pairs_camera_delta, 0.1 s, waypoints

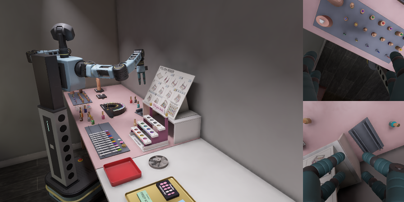R -72 -147 1662, 9 94 33, -4 -32 95, 27, tips 19 -21 131, 19 21 131, -19 21 131, -19 -22 131. L -810 -272 2117, 1 94 33, 82 19 -55, 112, tips 19 66 131, 19 -66 131, -19 -66 131, -19 66 131. Base. Camera 1458, -1 -94 -33

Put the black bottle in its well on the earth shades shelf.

R: position x=-23 y=-33 z=+85 rotation rx=+0.7 ry=-4.8 rz=+0.0 grip=+1 thumb thumb_x=+0 thumb_y=+0 thumb_z=+0 index index_x=+0 index_y=+1 index_z=+0 middle middle_x=+0 middle_y=+1 middle_z=+0 ring ring_x=+0 ring_y=+0 ring_z=+0 | L: position x=+0 y=+0 z=-1 rotation rx=+0.0 ry=+0.0 rz=-0.1 | base forward=+0 left=+0 turn_left=+0.0
